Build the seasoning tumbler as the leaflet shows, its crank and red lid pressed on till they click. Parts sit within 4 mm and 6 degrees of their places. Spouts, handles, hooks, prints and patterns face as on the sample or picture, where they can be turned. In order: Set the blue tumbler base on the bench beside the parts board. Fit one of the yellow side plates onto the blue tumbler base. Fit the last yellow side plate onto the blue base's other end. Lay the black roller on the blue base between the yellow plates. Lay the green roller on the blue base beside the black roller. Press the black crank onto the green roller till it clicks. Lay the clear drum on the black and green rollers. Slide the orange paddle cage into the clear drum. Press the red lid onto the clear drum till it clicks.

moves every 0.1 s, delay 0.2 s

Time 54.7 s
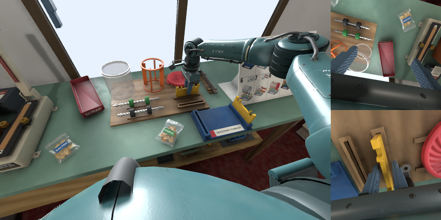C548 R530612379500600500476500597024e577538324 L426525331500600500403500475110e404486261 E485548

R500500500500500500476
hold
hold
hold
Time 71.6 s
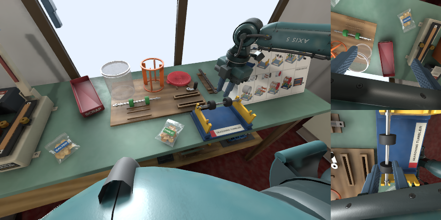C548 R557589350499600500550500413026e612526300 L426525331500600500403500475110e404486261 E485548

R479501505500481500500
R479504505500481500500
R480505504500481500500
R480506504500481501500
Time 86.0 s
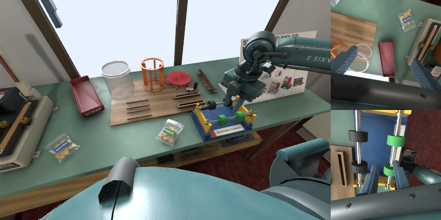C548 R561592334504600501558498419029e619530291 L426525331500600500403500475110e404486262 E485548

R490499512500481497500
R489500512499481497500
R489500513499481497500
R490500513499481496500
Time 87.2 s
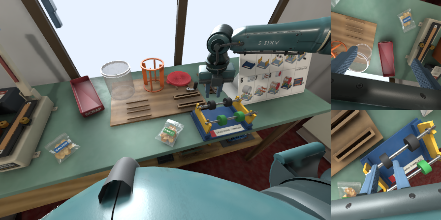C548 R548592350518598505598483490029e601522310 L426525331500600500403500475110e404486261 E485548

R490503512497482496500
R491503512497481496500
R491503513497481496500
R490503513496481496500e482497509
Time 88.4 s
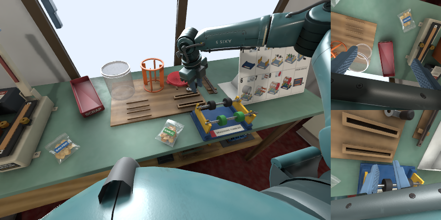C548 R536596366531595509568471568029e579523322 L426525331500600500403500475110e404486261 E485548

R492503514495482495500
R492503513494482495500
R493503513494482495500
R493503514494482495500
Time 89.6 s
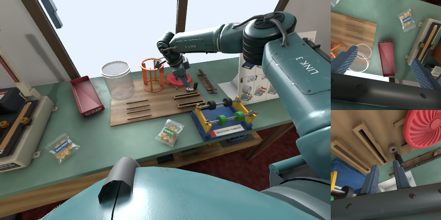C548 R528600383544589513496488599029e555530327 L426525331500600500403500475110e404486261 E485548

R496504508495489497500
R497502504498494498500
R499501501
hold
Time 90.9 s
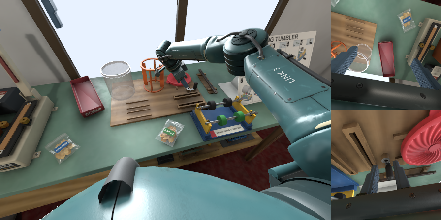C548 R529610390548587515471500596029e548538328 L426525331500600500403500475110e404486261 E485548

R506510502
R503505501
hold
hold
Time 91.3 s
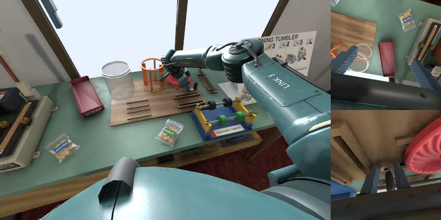C548 R533618391548587514471500596029e549543327 L426525331500600500403500475110e404486261 E485548

R500500500500500500471
hold
hold
hold
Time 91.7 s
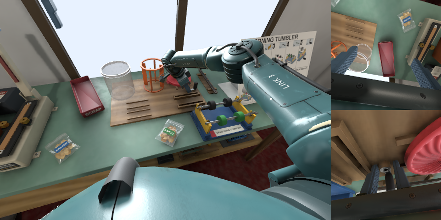C548 R534618391548587515471500596029e549543327 L426525331500600500403500475110e404486261 E485548

hold
hold
R500490500 L500500500500495500500
R500478499 L500500500500489500500
R501467496499498500500 L500500500500485500500
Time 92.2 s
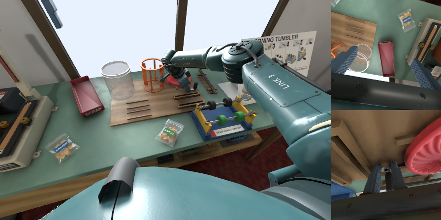C548 R534618391548587515471500596021e549543328 L426525331500600500403500475110e404486261 E485548

R503464492498497501500 L500500500500482500500
R503467490495498505500 L500500500500481500500
R502473488493499510500e524479497 L500499500500481500500
R501478488491499514500e525483496 L500500500500481500500
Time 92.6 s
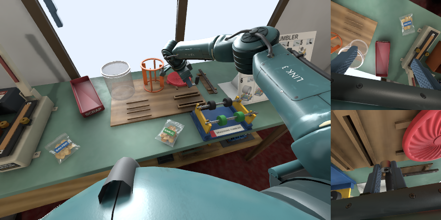C548 R534606390547587515469501595021e555535328 L426525331500600500410500456110e404485261 E485548

R500479487491499515500 L500500500500480500500
R500480487491498515500 L500500500500480500500e505495497
R501480486492498515500 L500500500500481500500e502497499
R502480485492499515500 L500500499500481500500e498502500
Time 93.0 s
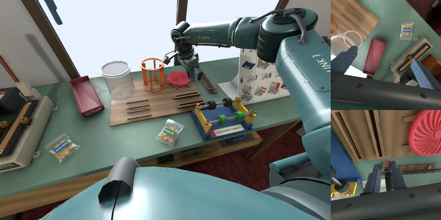C548 R534596385530595505467506594021e565527326 L426525331500600500427500432110e405484261 E485548

R502482486492499514500 L500500500500481500500
R501486488493499512500 L500500500500481500500
R501488491495499509500 L500500500500481500500
R501493494 L500500500500481500500e497501500
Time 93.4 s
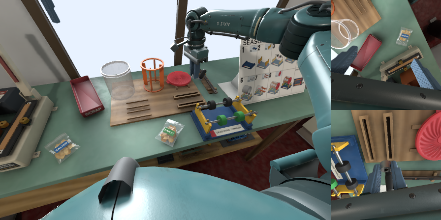C548 R535588379509599494463509592021e576525323 L426525331500600500449500414110e406484261 E485548

L500500500500480500500
R500500500500500500500 L499501500500480500500
L500500500500481500500
L500499500500481500500
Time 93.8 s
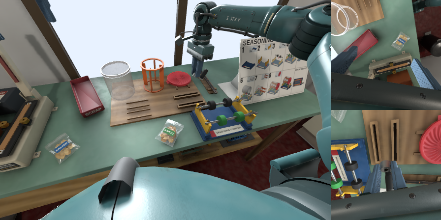C548 R535585376501600490461509592021e580525322 L426525331500600500475500403110e406484261 E485548

L500500500500481500500e499501500
L500500500500481500500e497504501
L500500500500481500500
L500500500500480500500
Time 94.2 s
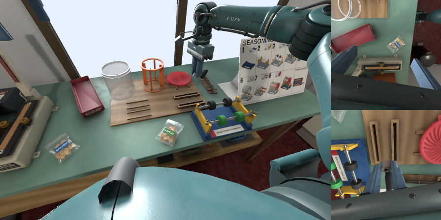C548 R535585376501600490461509592021e580525322 L426525331500600500500500400110e406483260 E485548

L500500500500480500500
L500500500500481500500
L500500500500481500500e497502501
L500500500500481500500
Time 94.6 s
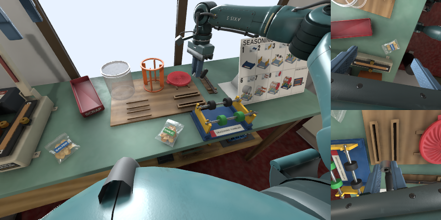C548 R535585376501600490461509592021e580525322 L426525331500600500532500405110e406483260 E485548

L500501500500481500500
L500500500500481500500
L500499499500481500500e500500499
L500499500500481500500e497503501
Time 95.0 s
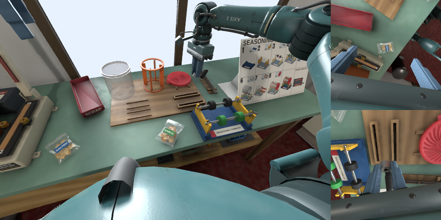C548 R535585376501600490461509592021e580525322 L426525331500600500557500418110e406484260 E485548

L500500500500482500500
L500501500500485500500
L500500500500488500500
L500500500500493500500
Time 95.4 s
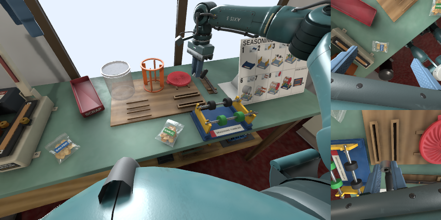C548 R535585376501600490461509592021e580525322 L426525331500600500577500436110e406484261 E485548

hold
hold
hold
B499498497
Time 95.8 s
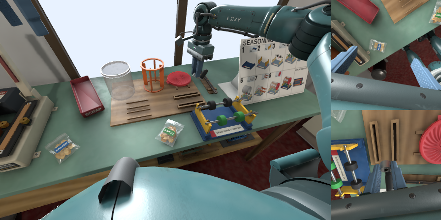C548 R535585376501600490461509592021e580525322 L426525331500600500584500445110e406484260 E485548

B496493490
B492486480
R502500500 B487478470
B484472463
B481469458
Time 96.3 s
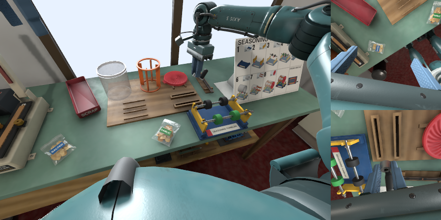C548 R535585376501600490461510592021e580525322 L426525331501600500584499445110e407484260 E485548

B480468455
B481468456
B483471459
B485475466
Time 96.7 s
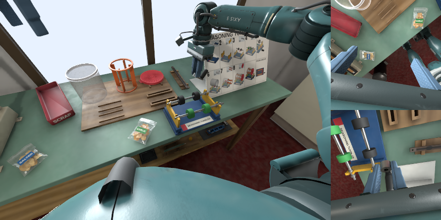C548 R535585376501600490461509592021e580525322 L426525331500600500584500445110e406484260 E485548

B488481474
B493489484
hold
hold
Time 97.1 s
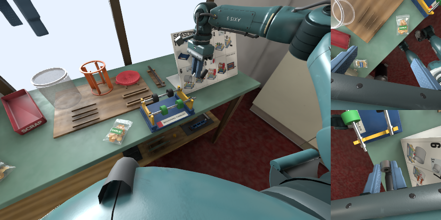C548 R535585376500600490461509592021e579525322 L426525331500600500584500445110e406484260 E485548

hold
hold
hold
hold
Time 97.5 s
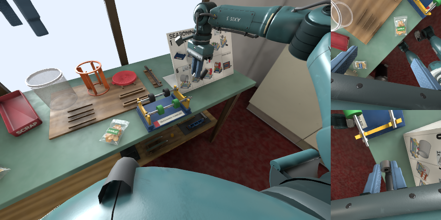C548 R535585376501600490461509592021e580525322 L426525331500600500584500445110e406484260 E485548

hold
R501495495498500505500 L505506500500505500460
R503490489496500510500 L510512500500511500460
R505486483494499514500 L514517500500516500460
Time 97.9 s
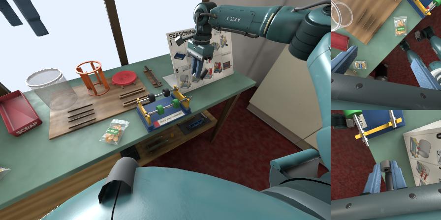C548 R535585376501600490461509592021e580525322 L426525331500600500584500445110e406484260 E485548

R506487480492498516500 L515520499500518500460
R507494480491498517500 L516523499500519500460
R508504482492499518500 L516523500500520500460
R507515486492499518500 L517523501500520500460
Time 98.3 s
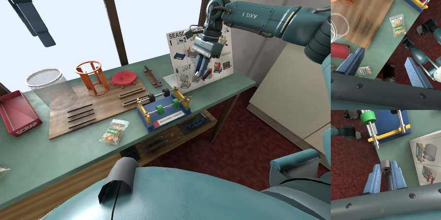C548 R537580370483597483459509591021e589526318 L431532331500600500571500429079e405485262 E485548

R504521492492499518500 L517523500500520500460
R500523497492499518500 L517523500500520500460e501505507
R499524499493499518500 L516523500500519500460e501505507
R498524500494499518500 L516523499500519500466e501507508
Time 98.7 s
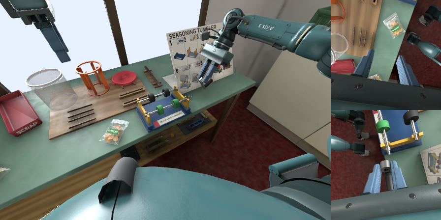C548 R539584364462588473455508589021e598534314 L437540331500600500551500414047e404489265 E485548

R498524501494500518500 L516523499500520499500e501509509
R496523501494500518500 L516522500500520499500
R495522501494500518500 L517522500500519500500
R495518500495500515500 L517523500500519500500
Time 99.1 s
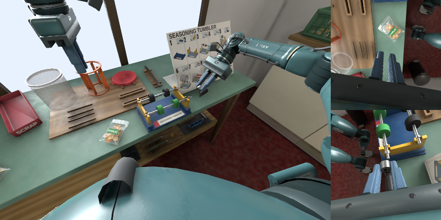C548 R539595364439570463452504588021e597544315 L445551331500600500520500402007e404491268 E485548

R495513500496500511500 L517523500500520500500
R497507499498500506500 L516523500500520500500
L516522500500519500500
L516522499500520500500
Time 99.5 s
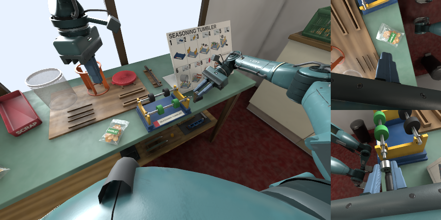C548 R537603364425552459452500588021e593554316 L452561331500600500491500400000e406495273 E485548

L516523499500520499500e506509511
L516523500500519499500
L516523500500519500500
L517523500500520500500
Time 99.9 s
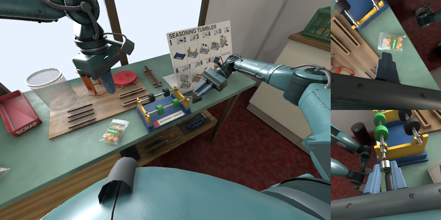C548 R537604363424550459452500588021e592554316 L459570331500600500463500407000e408500278 E485548

L517523500500520500500
L516522500501519500500
L516522500501519500500
L516522499500520500500
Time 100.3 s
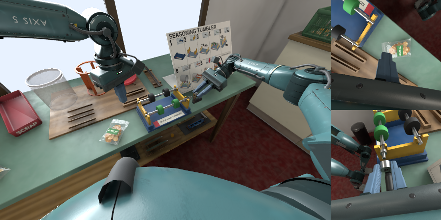C548 R537604363424551459452500588021e592554316 L465579331500600500441500419000e412505283 E485548

L516521500500519500500
L513517500500516500500
L509513500500512500500
L505508500500507499500
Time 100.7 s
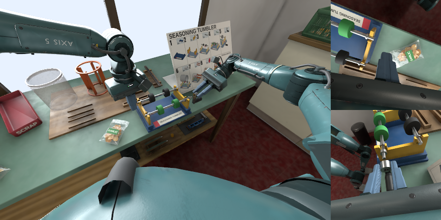C548 R537604363424551459452500588021e592554316 L472589331500600500419500442000e416511288 E485548

hold
L500500500500500500500
hold
R499500500 L500501500
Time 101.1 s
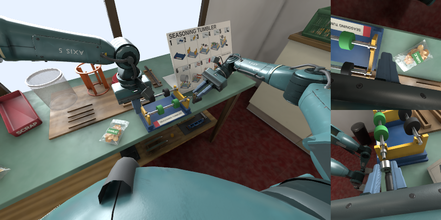C548 R537604363424551459452500588021e592554316 L475593331500600500412500452000e417514290 E485548

R495501497 L501510499e504501502
R491502494 L502520499
R492502493 L503524499
R493501495 L503523501
R494500496 L505516502
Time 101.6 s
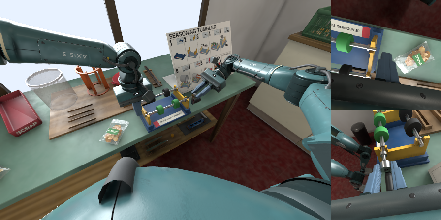C548 R535604362424551459452500588021e593555316 L476597331500600500412500452000e418515291 E485548

R494500497 L506509503
R495501497
R498500499 L501501501
hold
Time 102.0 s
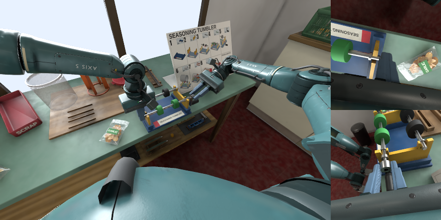C548 R532604360424550459452500588021e594555315 L477604332500600500413500452000e421520293 E485548

hold
R495500497 L502500501
R490500495501499500500 L504500502
R488500493e501496501 L507500504
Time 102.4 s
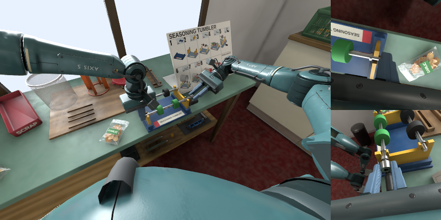C548 R532604360424550459452500588021e594555315 L478605332500600500413500452000e421520293 E485548

R486500492 L510500506
R486500492 L511500506
L509500505501500498500
R493500497 L505500503
